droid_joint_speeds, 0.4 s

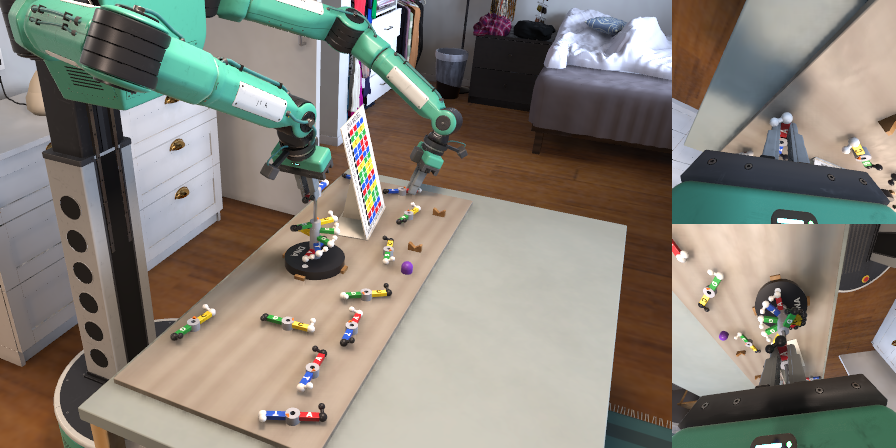R joints 96 29 -120 109 92 -41 -14, 515 -31 201, 0 38 -92, -100 1 0, 11. L joints 68 45 -104 53 110 -75 -146, 595 448 29, -32 -20 -93, 51 -86 0, 11. Torso joints 778. Base. Camera 1040 -1094 770, -35 81 -48, 91 41 3

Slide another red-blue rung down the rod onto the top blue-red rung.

[-0.22, -0.07, -0.08, -0.15, -0.19, 0.14, 0.02, 1.00, 0.16, 0.11, -0.05, 0.22, 0.01, -0.06, 0.12, 1.00, 0.000, 0.000, 0.000, 0.000]
